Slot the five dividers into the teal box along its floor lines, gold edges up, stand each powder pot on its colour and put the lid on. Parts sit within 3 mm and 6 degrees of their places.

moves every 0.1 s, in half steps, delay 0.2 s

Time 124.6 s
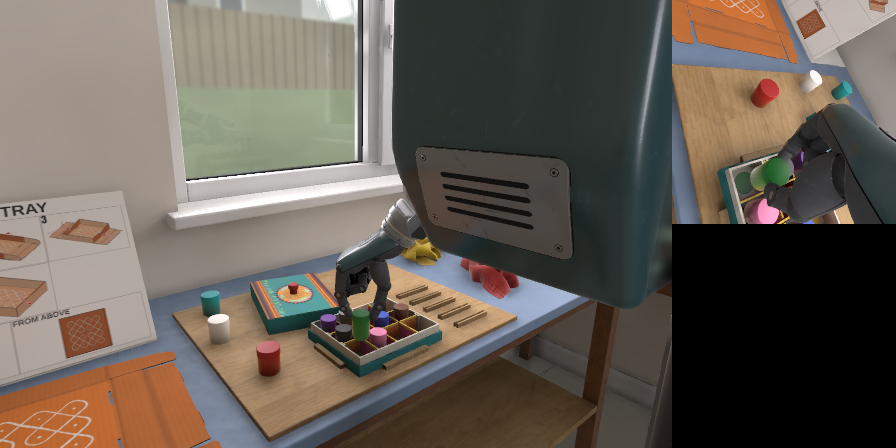C516 R508581408500600500401500514014t515526624i515565626m507545563r490542556l478542551e612527427

R500498498
hold
hold
R498502498502500502500
R498508498
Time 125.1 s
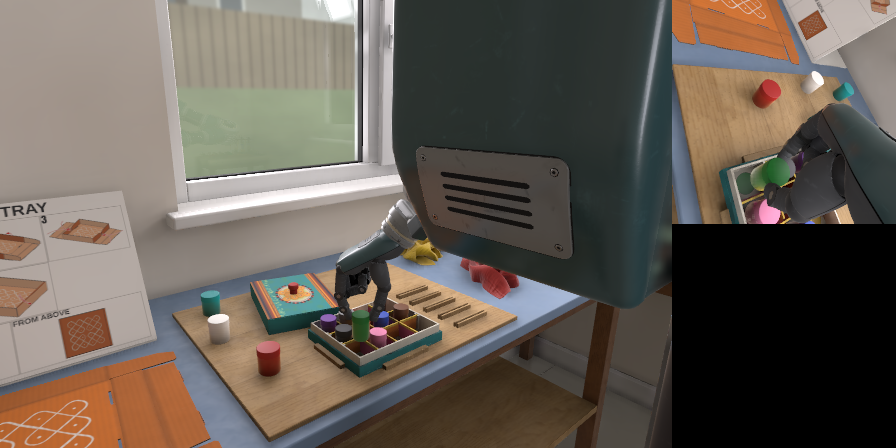C516 R508581408500600500401500514014t515526624i515565626m507545563r490542556l478542551e612527427

R500522498502500502500
R500534498
R500542498500500502500e503506494
R498540498
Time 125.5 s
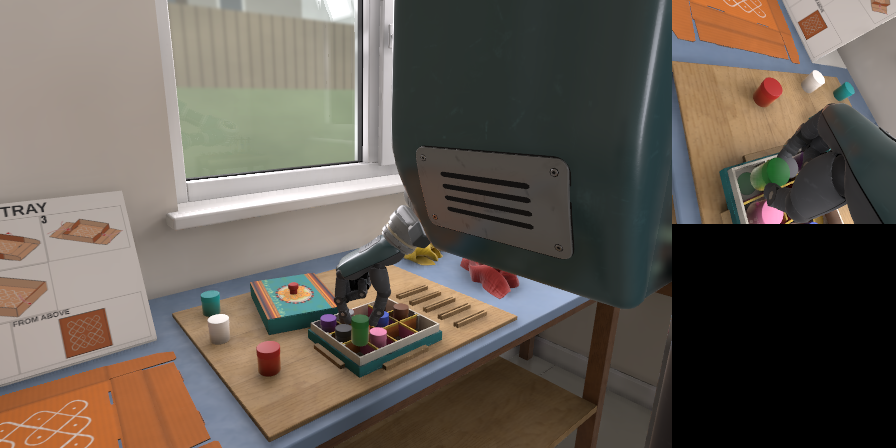C516 R507584408498600500401498514014t515526624i515565626m507545563r490542556l478542551e612528426

R500528498
R500516496
hold
hold
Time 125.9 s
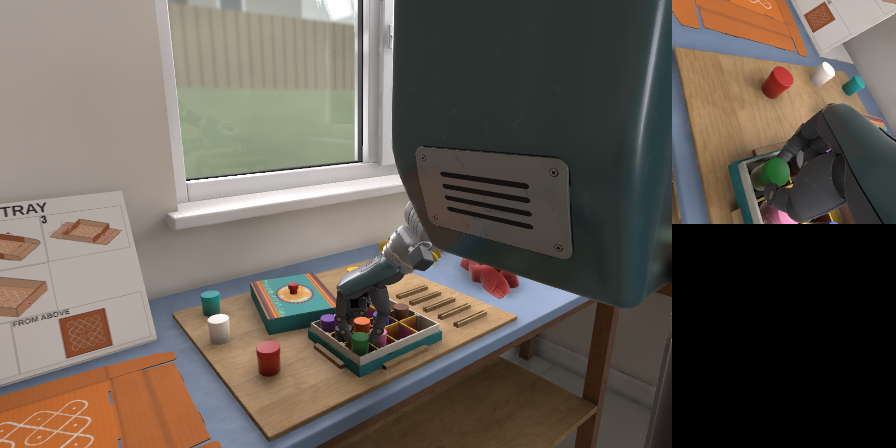C516 R507591408498600500401498513014t515526624i515565626m507545563r490542556l478542551e612530425

hold
R500500498500502500500t500505499i501495499
Rt499500500i500499500
Rt500499500i500501500
Rt500498500i500502500
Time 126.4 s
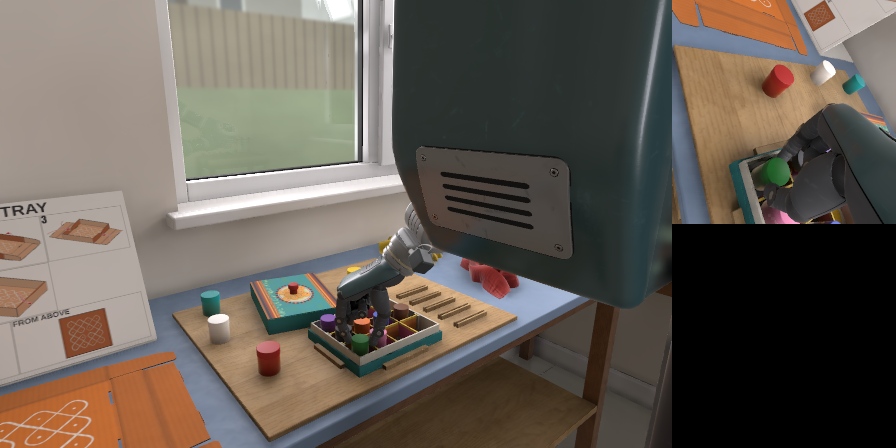C516 R507592408498600500401498514014t515526624i515565626m507545563r490542556l478542551e612530424

Rt501498500i500502500
R498496498t500497500i500503500
R496486498t500492500i500509500m500499504r500499504l500499503
R490474497t500490500i500512500m500498507
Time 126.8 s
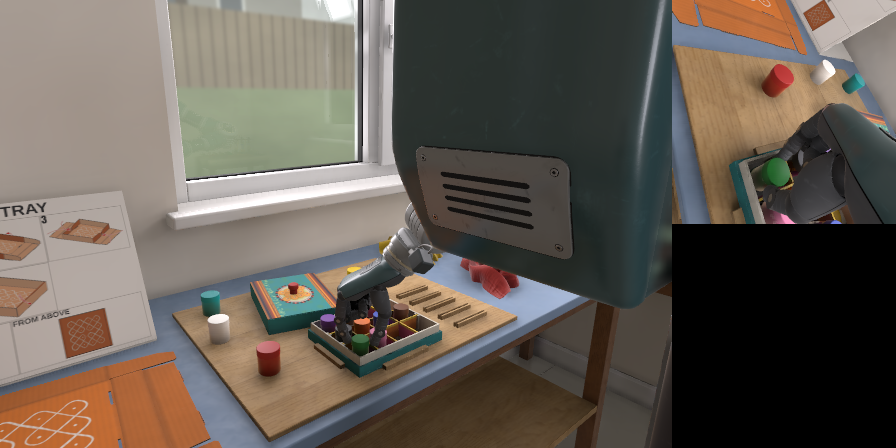C516 R507592408498600500401498514018t515523624i515567626m507545563r490542556l478542551e612531424

R469460493t500494500m500498507r500497504l501498506
R439452490t500497500i500504499m499500506r500499505l500499503
R403466486500498498500m499501505l500500503
R379486485500500496500r500501503l500500502
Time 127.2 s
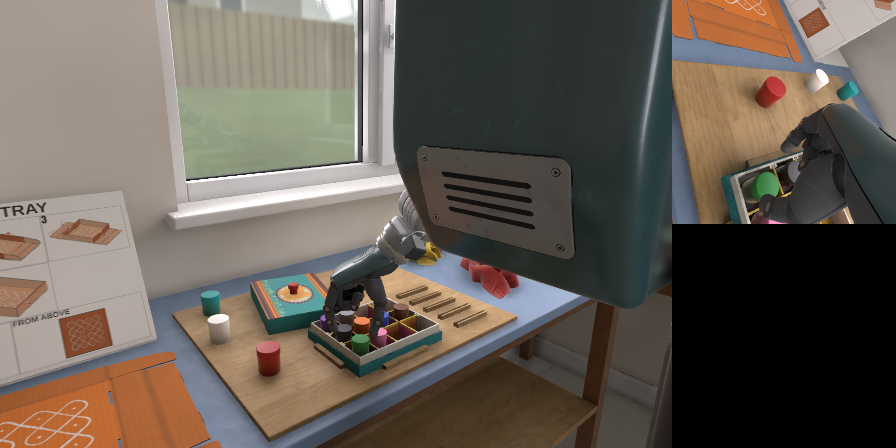C516 R503585407497600500401497514032t515515624i515579626m507543570r490540561l478540556e610531426

R373500483m500500502r500500502
R387506482r500500502e383530500
R423514488500500500500l501500501
R458516494
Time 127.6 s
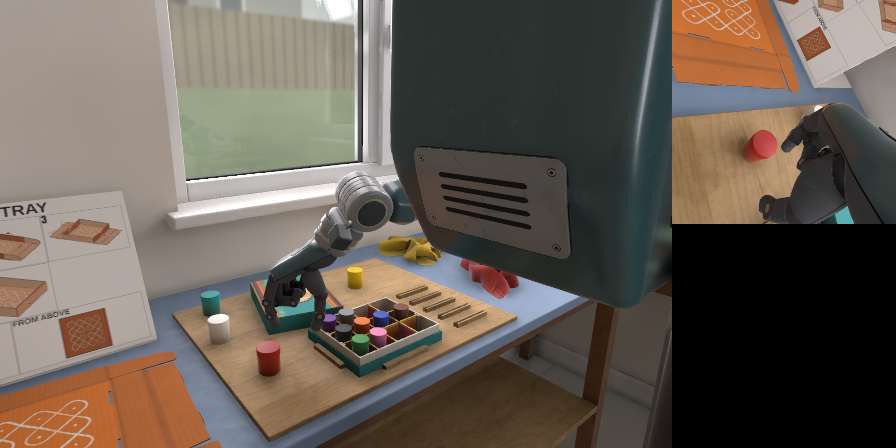C516 R479583404500600500401500514033t515514624i515579625m506544574r490540565l478540558e585540428

R484512496l500499501
Rl500499501
hold
hold
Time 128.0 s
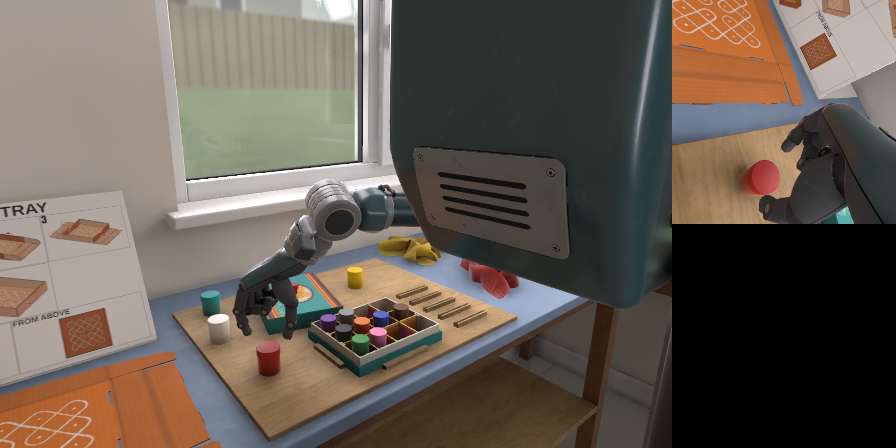C516 R470585402500600500401500514033t515514624i515579625m506544574r490540566l479539559e573543427

R500504498
R500512498500498500500
R500526500
R500534498
R500528498
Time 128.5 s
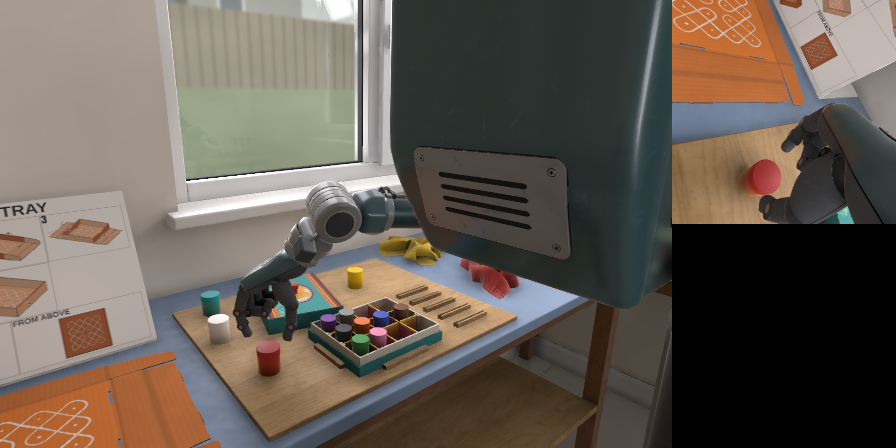C516 R471587402500600500401500514033t515514624i515579625m506544574r490540566l479539560e574543427

R500514498
hold
R500502498
hold
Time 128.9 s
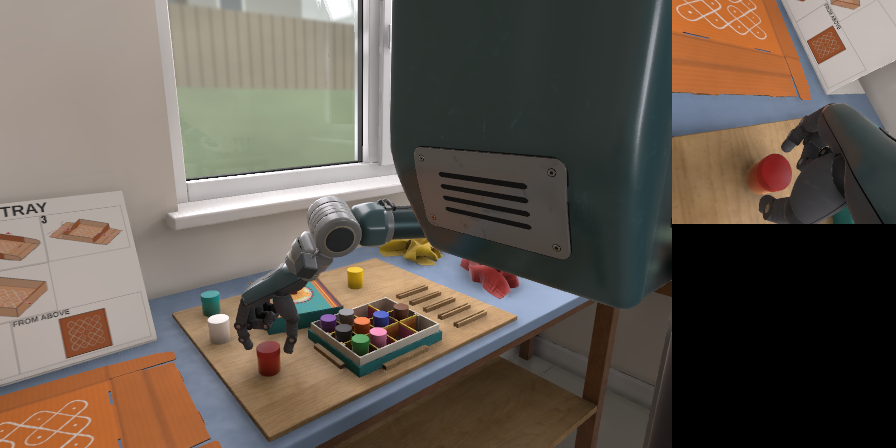C516 R471592403500600500401500513033t515514624i515579625m506544574r490540566l479539560e574545426

hold
Rt500503500i500497500
Rt500505500i500495500
Rt500505500
Rt500505500i500496500
Rt500504500i500496500
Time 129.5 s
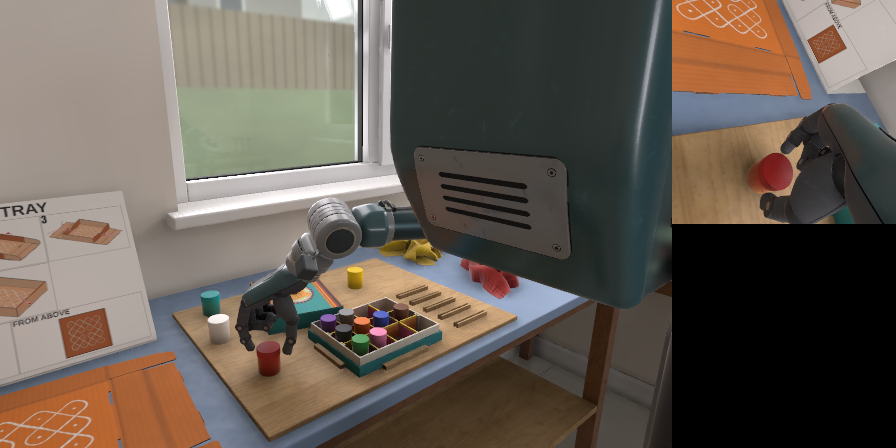C516 R471592403500600500401500513028t515517624i515576625m506544574r490540566l479539560e575545425

Rt500504500i500496500
Rt500504500i500496500
Rt500505500i500496500
Rt500503500i500498500
Rt501506499i501493499m500500498r500501498l500500498
R500498498t501508498i501492498m500500497r500500497l501500497
R500488498t501510498i501490498m500500497
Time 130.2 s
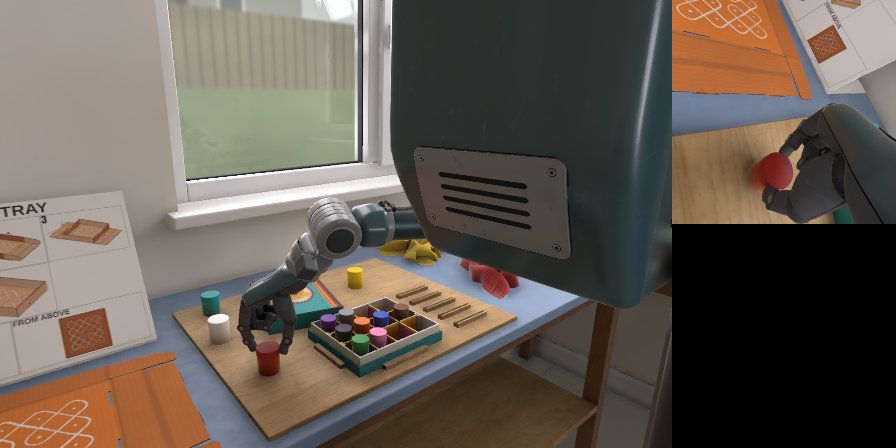C516 R471592403499600500401500513020t515523625i515572626m506543574r490540566l479539560e574545425

R504474498t500510498m500500497r500500497l501501497
R523448506m500500497r500500497
R547428515m500500497r500500497l500500498
R581438529m500500497r500500497l500500498
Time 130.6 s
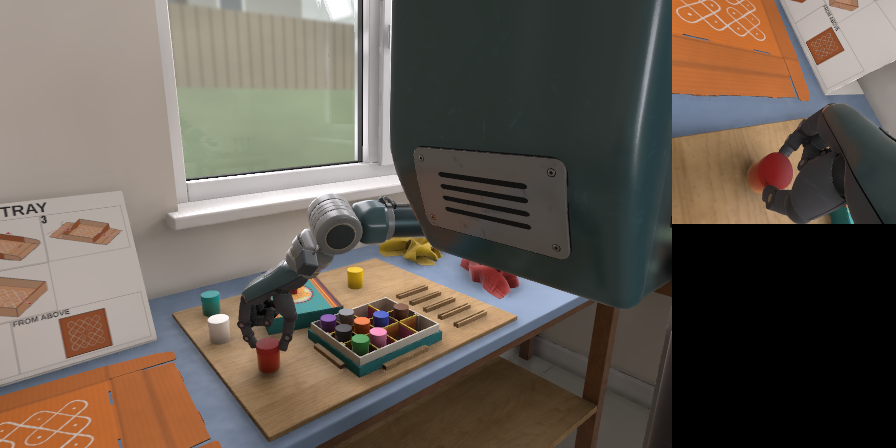C516 R471590403500600500401500513019t515523625i515571625m506543570r490540563l479539556e575544426

R611462538e617440516
R626484543m500500497r500501497l500501498e638432503
R628494544e640424489
R628500544e637414474
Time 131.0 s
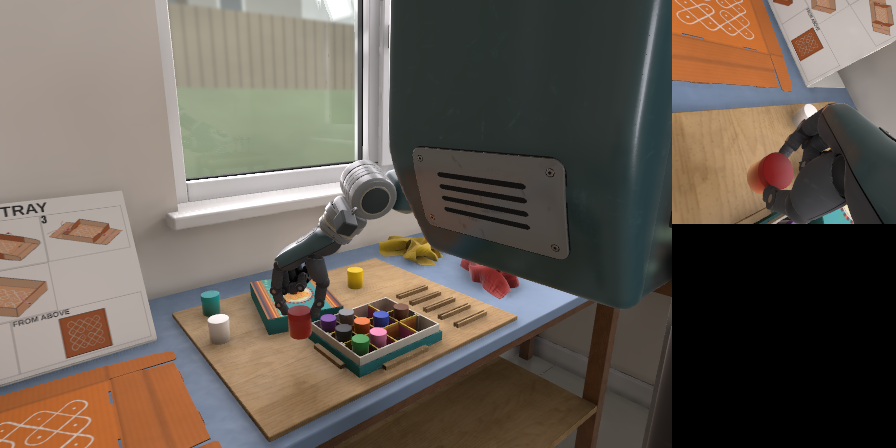C516 R487578409499600500401499513019t515523625i515571625m506544567r491540559l479540554e591535431

R626498545m500501498r499501499l500501499e628402465
R624500545
R618504541
R591512532502500500500m500501499r500501499l500501499
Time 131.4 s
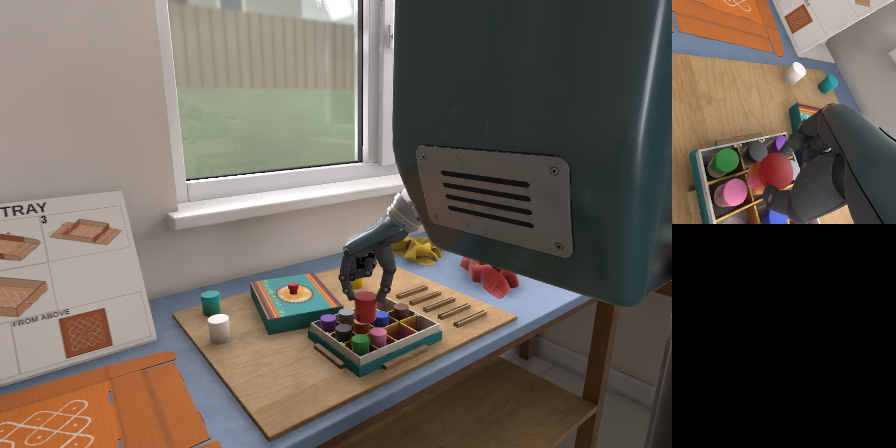C516 R514578419499600500401499513019t515523625i515571625m506544564r490541557l479541552e619517427

R562520523
R529516511
R510508501
hold
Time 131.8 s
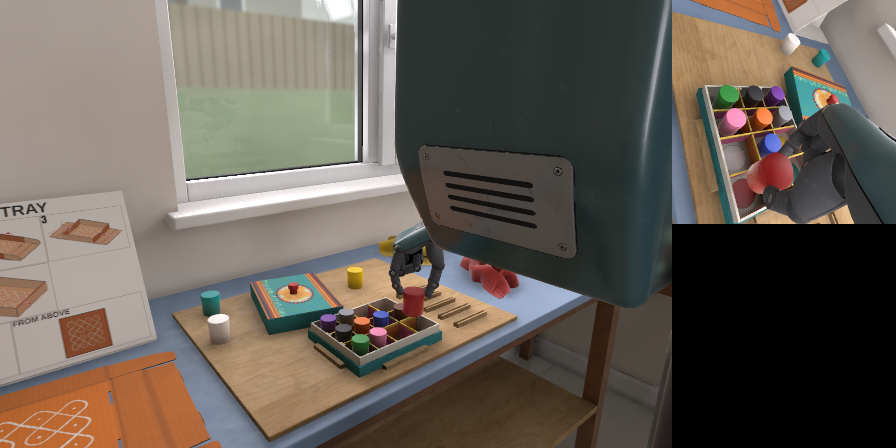C516 R533580427499600500401499513020t515523625i515571625m506545562r490542556l478542551e634501419

hold
hold
R498502498498502500500
R498508496
R500522496
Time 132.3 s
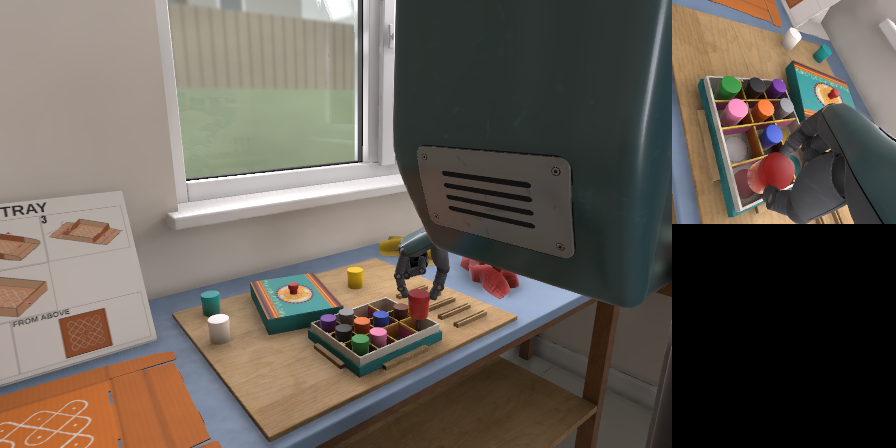C516 R535581428499600500401499513020t515523625i515571625m506545562r490542556l478542551e634501419

R500534496
R500540496
R500538498
R498526496
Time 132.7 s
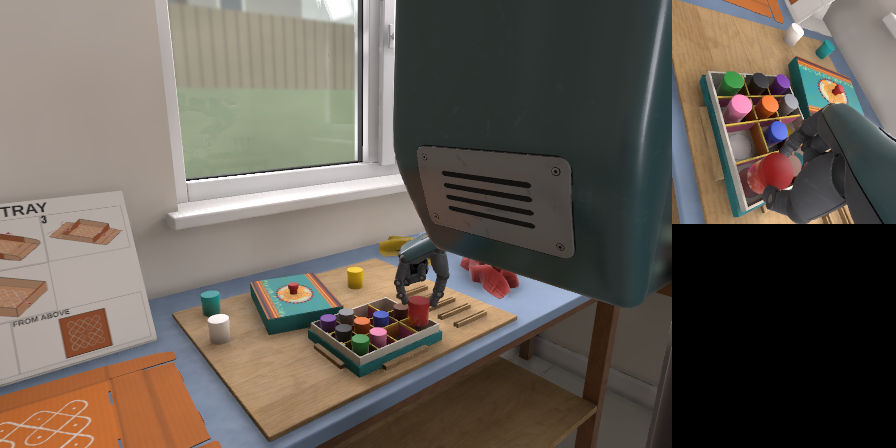C516 R535586427499600499401499514020t515523625i515571625m506545562r490542556l478542551e634503419

R498516496
hold
hold
hold
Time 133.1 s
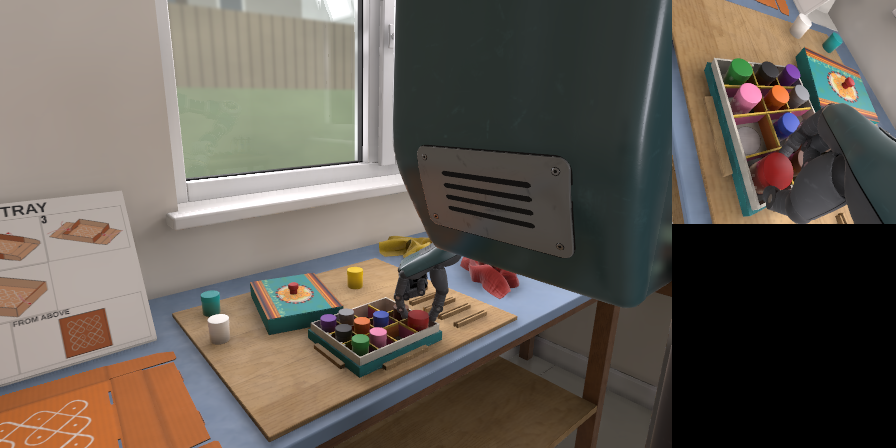C516 R535591427499600499401499514020t515523625i515571625m506545562r490542556l478542551e632506420

Rt501505499i501495499
Rt500501500i500499500
R500500498500498500500t500499500i500501500
Rt500498500i500502500
R500498498500500500500t500498500i500502500
R498496498t500497500i500503500
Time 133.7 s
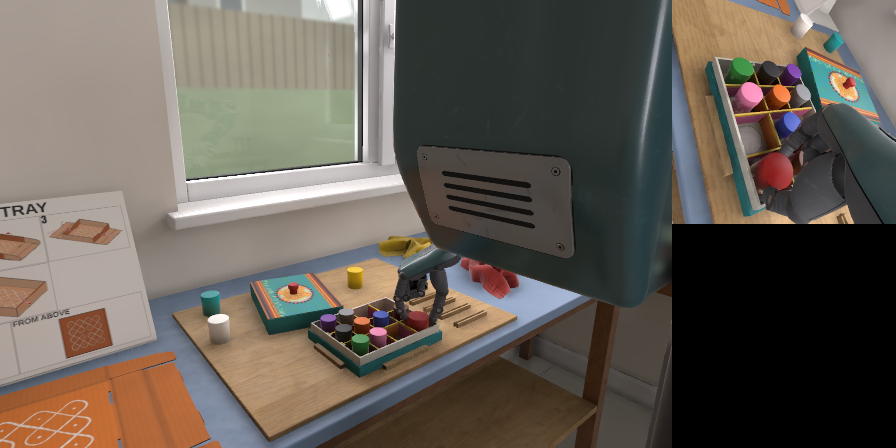C516 R535592427499600499401499513022t515522625i515572625m506545562r490542556l478542551e632506420

R498486500t500493500i500506500m500499504r500500503l501498502
R495474506m500498507r500499504l500499503
R485464529500502500500m500498507r500497504l501498506
R474464556m500500507r500499505l500499504
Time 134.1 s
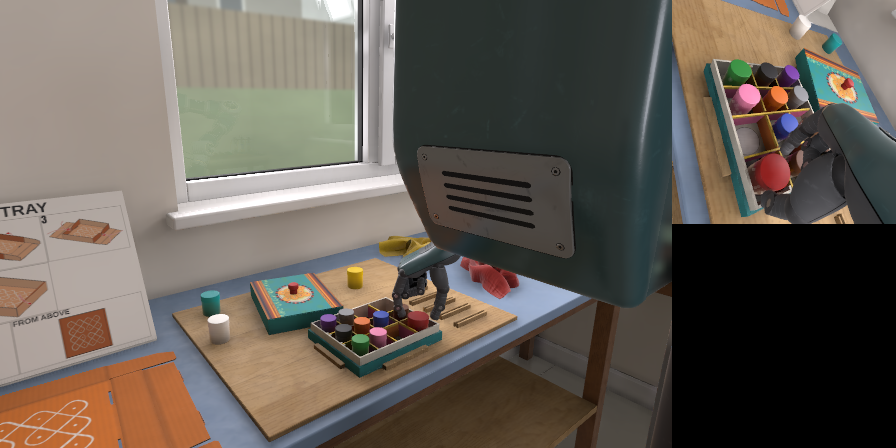C516 R534590428499600499401499514029t515517625i515577625m506545565r490542558l478541552e632506420

R459476588m500500505
R448490609r500500504l500500502
R443496621r500500502
R445498625502500500500m500500501r500500502l500500502e427538543
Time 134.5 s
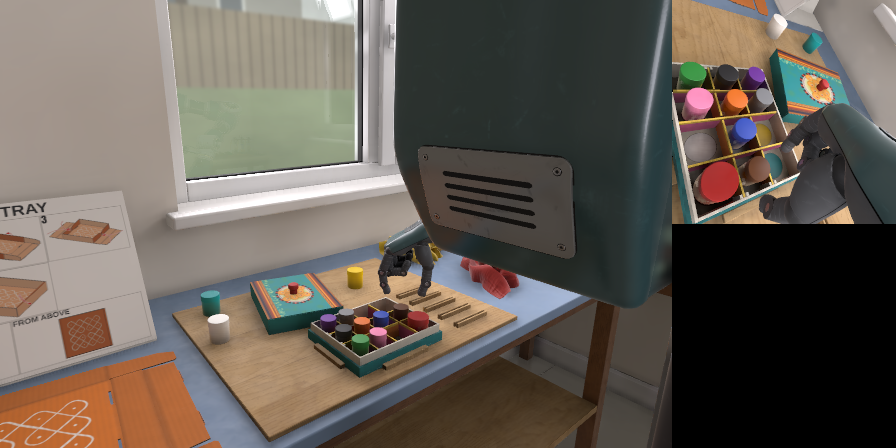C516 R528585442499600498401500514032t515514625i515579625m506543573r490541563l478540557e629507422

R445498623e419534542
R445498621r500500501e411532539
R450500611l501499501
R458502596
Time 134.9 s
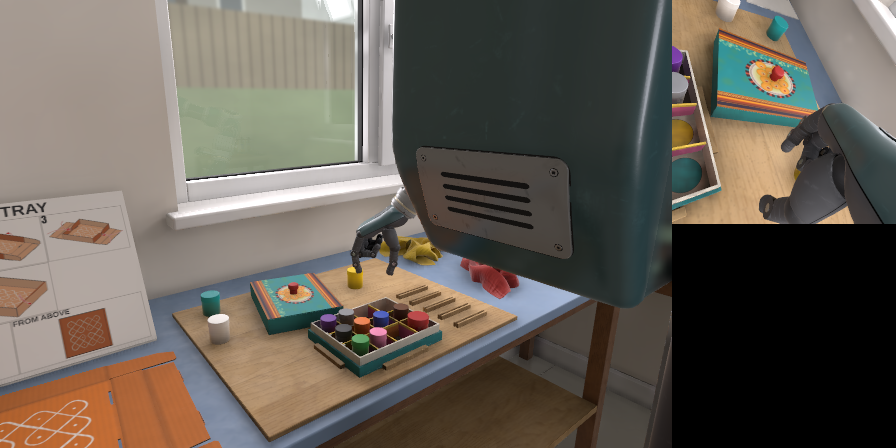C516 R517585465499600498401500514032t515514625i515579625m506543574r490540565l478540559e613516431

R471506563
R486508533
R497506510
hold
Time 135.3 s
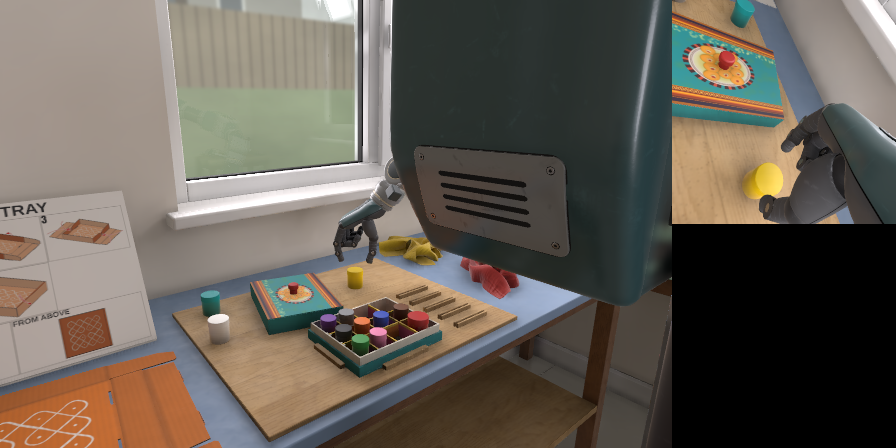C516 R507586486499600498401500513032t515514625i515579625m506543574r490540566l479539560e596521436

hold
R500506498
R500514498
R500524498500498498500
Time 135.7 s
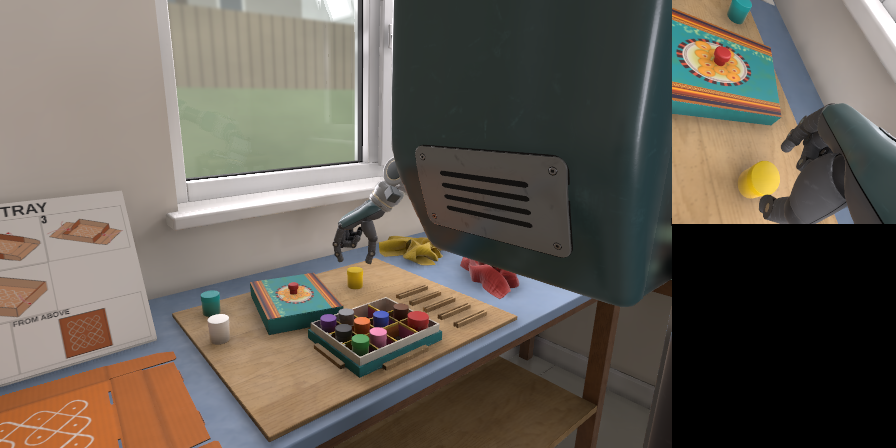C516 R507586487499600499401499514032t515514625i515579625m506543574r490540566l479539560e595522437

R500532496
R500528496
R500516498
R500504498
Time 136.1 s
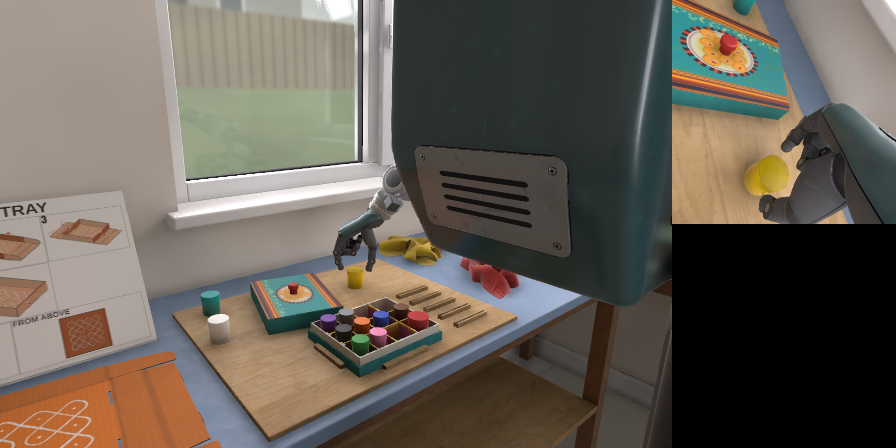C516 R507592487500600499401500513032t515514625i515579625m506543574r490540566l479539560e593524436

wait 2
Rt500503500i500497500
Rt500505500i500495500
Rt500505500i500495500
Rt500505500i500495500
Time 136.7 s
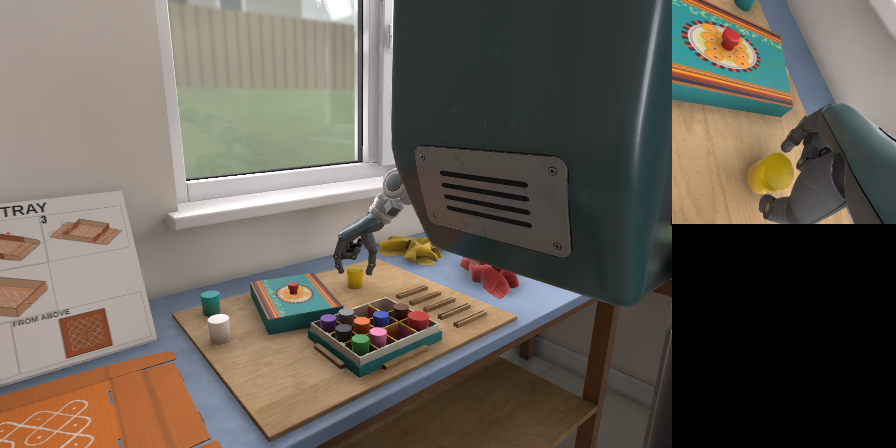C516 R507593487500600499401500513032t515515625i515579625m506543574r490540566l479539560e592525436

Rt500505500i500495500
Rt500504500i500495500
Rt500505500i500495500
Rt500503499i500497499
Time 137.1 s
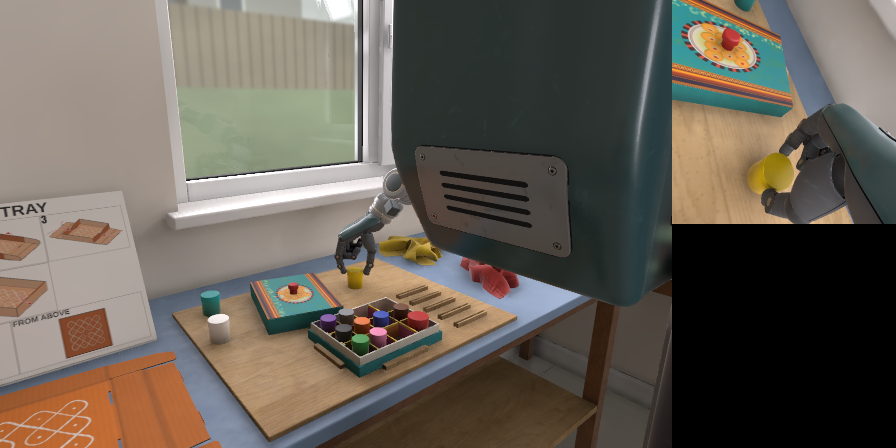C516 R507593487500600499401500513022t515521625i515572625m506543574r490540566l479539560e592525436

Rt501508498i501493498m500500497r500500498l500501498
Rt501509498i501492498r500500497l501500497
Ri501491498m500500497r500500497l501500497
R498486496m500500497r500500497l501500497
R499472490m500500497r500500497
